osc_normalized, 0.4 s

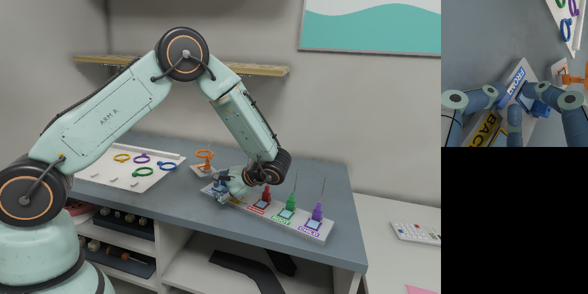R 379 -242 46, 38 68 -63, 88 -6 48, 22, tips 0 -19 146, 16 10 147, -16 9 147. Base. Camera -365 -470 487, 89 28 -35, 31 -95 4

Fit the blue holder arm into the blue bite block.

[0.012, 0.018, -0.076, 0.008, 0.005, -0.007, 0.69, 0.000, 0.000, 0.000, 0.000, 0.000, 0.000, 0.000, 0.000, 0.000, 0.000, 0.000, 0.000]
